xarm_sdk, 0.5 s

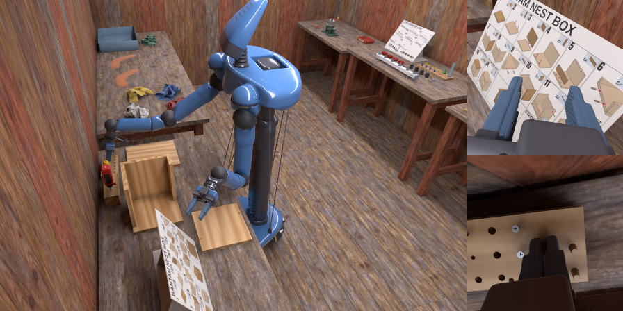R 765 -216 58, 26 0 -97, 0 -100 0, 6. L 413 556 247, 67 69 -27, 72 -70 0, 50. Base. Camera 587 1560 1300, -26 -76 -60, -95 31 2
right.set_servo_cartesian([764.8, -216.1, 58.1, -179.7, -14.9, 0.0])
right.set_gripper_position(56)
left.set_servo_cartesian([412.5, 556.0, 246.6, 179.9, -74.4, 45.9])
left.set_gripper_position(454)
base.move(0.0, 0.0, 0.0)

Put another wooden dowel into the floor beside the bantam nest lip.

right.set_servo_cartesian([765.3, -216.1, 78.2, -179.8, -15.0, 0.0])
right.set_gripper_position(0)
left.set_servo_cartesian([412.5, 556.0, 246.5, 179.9, -74.5, 46.0])
base.move(-0.2, 0.0, 0.0)
